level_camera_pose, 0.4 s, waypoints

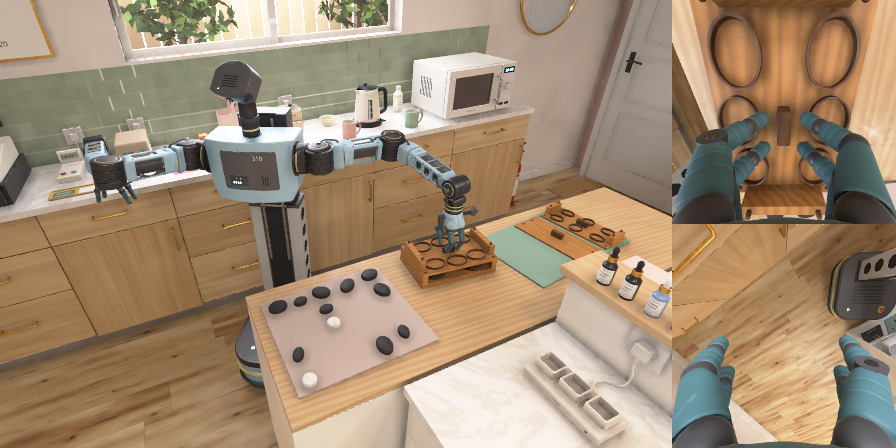R -894 735 1385, 0 100 0, 99 0 -16, 112, tips 19 -66 131, 19 66 131, -19 66 131, -19 -66 131. L 357 818 1124, 1 100 0, 28 0 -96, 31, tips 19 24 131, 19 -23 131, -19 -23 131, -19 23 131. Base. Camera 916, -2 54 84, 100 4 0
R276684596500600500599500484112t500500500i500500500m500500500r500500500 L589705531501600500528500404031t500500500i500500500m500500500r500500500 B500500500

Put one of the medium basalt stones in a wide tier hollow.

L574695527501600500540500408046t500507500i500492500m500493500r500508500
